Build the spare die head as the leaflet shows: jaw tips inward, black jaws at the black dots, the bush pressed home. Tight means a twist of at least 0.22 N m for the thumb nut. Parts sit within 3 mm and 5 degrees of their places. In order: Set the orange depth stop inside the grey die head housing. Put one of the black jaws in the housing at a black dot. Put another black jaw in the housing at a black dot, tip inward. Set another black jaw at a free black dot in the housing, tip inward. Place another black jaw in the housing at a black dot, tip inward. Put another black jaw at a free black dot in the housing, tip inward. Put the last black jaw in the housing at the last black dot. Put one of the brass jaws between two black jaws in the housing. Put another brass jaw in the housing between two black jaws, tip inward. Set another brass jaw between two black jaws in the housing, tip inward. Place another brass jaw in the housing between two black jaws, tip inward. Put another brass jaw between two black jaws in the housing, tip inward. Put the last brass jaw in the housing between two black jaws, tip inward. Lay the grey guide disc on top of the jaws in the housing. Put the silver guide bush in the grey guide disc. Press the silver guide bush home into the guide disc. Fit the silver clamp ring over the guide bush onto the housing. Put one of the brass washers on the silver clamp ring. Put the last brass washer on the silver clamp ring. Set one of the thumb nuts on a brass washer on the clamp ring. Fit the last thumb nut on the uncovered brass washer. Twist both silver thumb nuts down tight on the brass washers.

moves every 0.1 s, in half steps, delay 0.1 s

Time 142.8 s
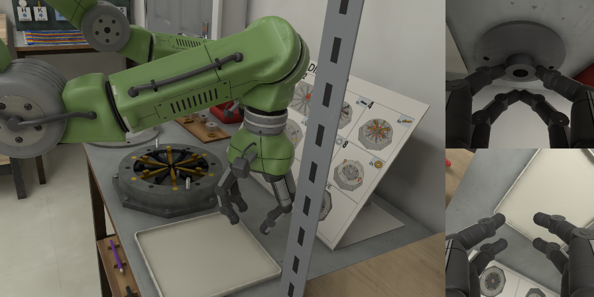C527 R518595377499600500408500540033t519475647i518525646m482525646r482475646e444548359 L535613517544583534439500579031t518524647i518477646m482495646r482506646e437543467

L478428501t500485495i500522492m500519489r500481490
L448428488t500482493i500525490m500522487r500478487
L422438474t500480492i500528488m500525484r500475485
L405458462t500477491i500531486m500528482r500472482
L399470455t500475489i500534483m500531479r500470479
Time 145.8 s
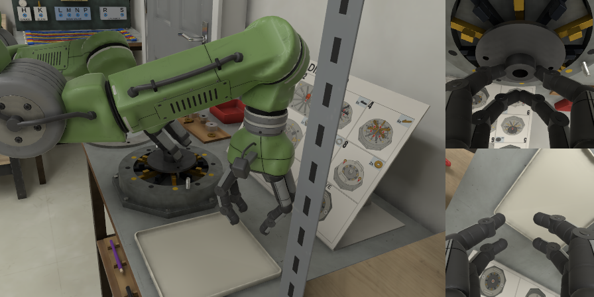C527 R518595377499600500408499540033t519475647i518525646m482525646r482475646e445548359 L481601442543583535438500578029t518523646i518478646m482496645r482505645e382557450

L496508498
L498506499
L498506499
hold
hold
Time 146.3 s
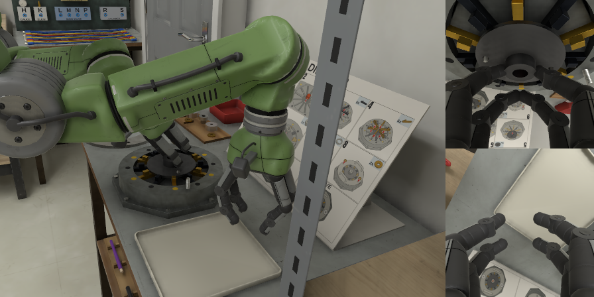C527 R518595377500600500408500540033t519475647i518525646m482525646r482475646e445548359 L481604442543583535438500578029t518523646i518478646m482496645r482505645e382557450

hold
L498498499t500488496i500519494m500517491r500484492
L497498501499500502500t500499500i500501500m500501500r500499500
Lt500501500i500499500m500499500r500501500
L496498498500500500500t500501500i500499500m500499500r500501500
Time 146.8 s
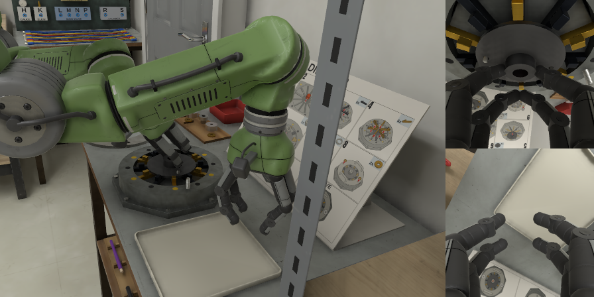C527 R518595377500600500408500540033t519475647i518525646m482525646r482475646e445548359 L481603442543584534438500578033t518525647i518476647m482494646r482507646e383557450

Lt500501499i500499499m500499499r500501499
L497498501t500502499i500498499m500498499r500502499
L498486504t500509500i500492500m500487500r500513500
L500476509t500510500i500491500m500479501r500521501
L502476534500496500500t500505500m500480501r500519501
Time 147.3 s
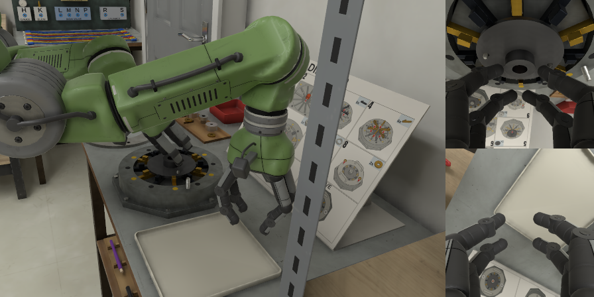C527 R518595377500600500408500540033t519475647i518525646m482525646r482475646e445548359 L481600444543583534438500578051t518534646i518468646m482478646r482522646e383557450

L507482562499494502500t500500501i500498501
L512492586497490503500t500497500i500502500
L515502599496486505500t500496500i500503500
L516508603495482507500
L516510603492480508500
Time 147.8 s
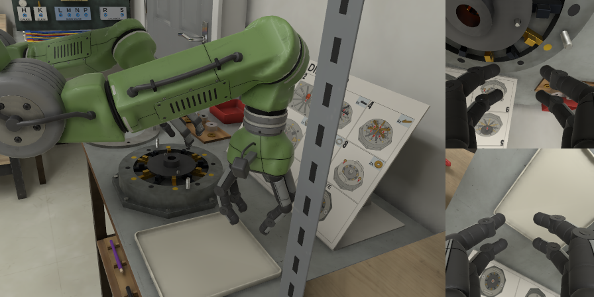C527 R518595377500600500408500540033t519475647i518525646m482525646r482475646e445548359 L484600466536586535430500571046t518531646i518468646m482470646r482530646e385557447

L516508603492480508500i500501500
L514508602492478508500
L514508602492478508500
L514510602492478508500
L515510605490478507500
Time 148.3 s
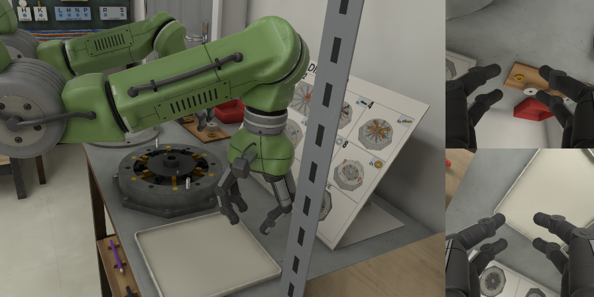C527 R518595377500600500408500540033t519475647i518525646m482525646r482475646e445548359 L488603494523592533417500556045t518530646i518469646m482470646r482530646e401557451

L513508604490478507500
L513508604491480505500
L515508601493482506500
L512508591494486504500
L510508577495490502500
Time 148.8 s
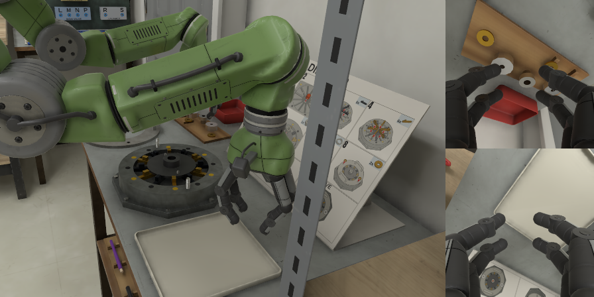C527 R518595377500600500408500540033t519475647i518525646m482525646r482475646e444548359 L492606522512595528409500541045t518530646i518469646m482470646r482530646e418551464

L506508555497494501500
L503508532
L501504513
hold
hold
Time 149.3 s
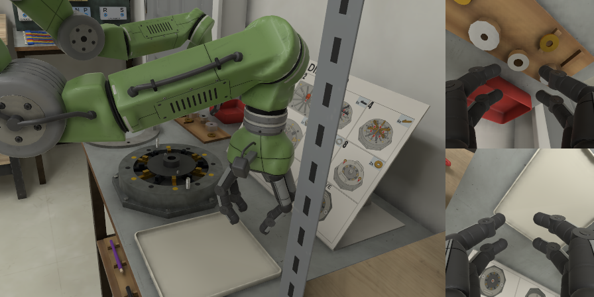C527 R518595377500600500408500540033t519475647i518525646m482525646r482475646e444548359 L493608531511596527408500538045t518530646i518469646m482470646r482530646e422549470

hold
hold
hold
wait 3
L501512498i500501500m500501500r500499500
L503524499t500493499i500511498m500511498r500490498
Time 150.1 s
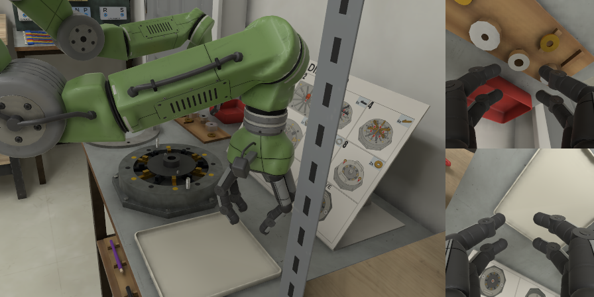C527 R518595377500600500408500540033t519475647i518525646m482525646r482475646e444548359 L493608531511596527408500538045t518530646i518469646m482470646r482530646e422549470

L501526498t500498500i500502500m500502500r500498500
L499518497t500494499i500508498m500508498r500492498
L498508499t500501501i500498501m500497501r500503501
hold
Li500496501
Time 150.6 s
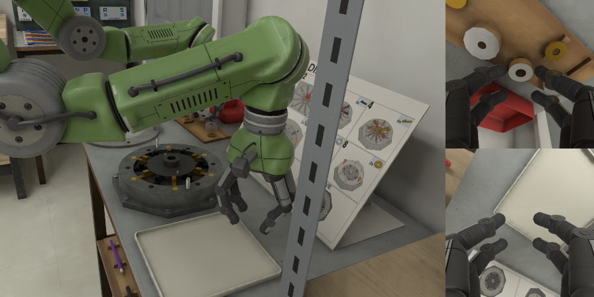C527 R518595377500600500408500540033t519475647i518525646m482525646r482475646e444548359 L494614531511596527408500538035t518526646i518475646m482475646r482525646e423549470

hold
Lt500497500i500503500m500503500r500498500
Lt500495500i500505500m500505500r500496500
Lt500494500r500496500
Lt500495500i500505500m500505500r500496500
Lt500495500i500505500m500505500r500496500
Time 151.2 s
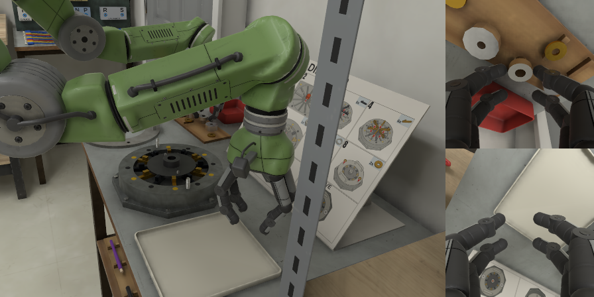C527 R518595377500600500408500540033t519475647i518525646m482525646r482475646e444548359 L494614531511596527408500538028t518522647i518477646m482477646r482524646e423549470

Lt500499500i500501500m500505500r500496500
Li500499500m500505500r500496500
Lm500505500r500496500
Lm500505500r500496500
Lm500505500r500496500
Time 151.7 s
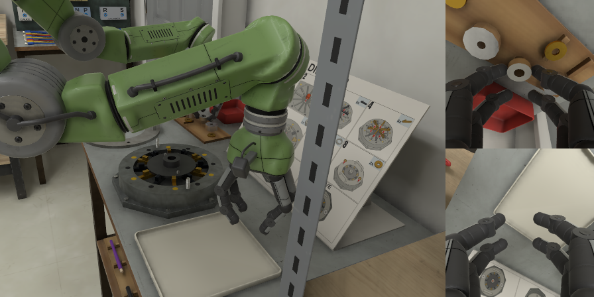C527 R518595377500600500408500540033t519475647i518525646m482525646r482475646e444548359 L494614531511596527408500538028t518521647i518477647m482485647r482518646e423549470

Lm500505500r500496500
Lm500505500r500496500
Lm500505500r500496500
Lm500505500r500496500
Lm500505500r500496500
